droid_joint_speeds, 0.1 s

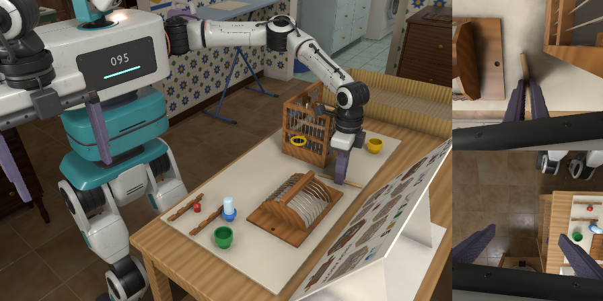R joints 121 51 -92 99 114 -108 52, 420 -260 319, 0 0 -100, 0 100 0, 128. L joints 92 45 -114 62 102 -72 32, 565 390 21, 0 1 -100, -28 96 1, 10. Torso joints 344. Base. Camera 968 -373 670, -64 54 -55, 67 74 -5

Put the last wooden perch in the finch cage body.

[0.00, 0.01, 0.00, 0.01, 0.00, 0.00, 0.00, 0.00, 0.13, 0.01, -0.10, 0.05, 0.07, -0.03, 0.01, 1.00, 0.002, 0.000, 0.000, 0.00]
